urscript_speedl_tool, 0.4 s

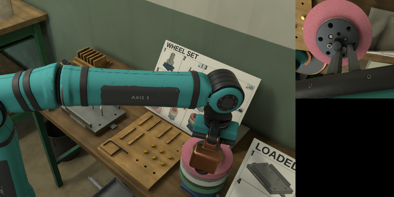R 178 637 545, 1 100 0, 94 -1 -33, 13. Base. Camera 1644, 0 62 78, 100 0 0

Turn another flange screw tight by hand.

speedl(in_tool([0.002, 0.010, 0.000, 0.01, 0.00, -1.86]), a=5)
rq_move(199)
set_base([0.000, 0.000, 0.000])
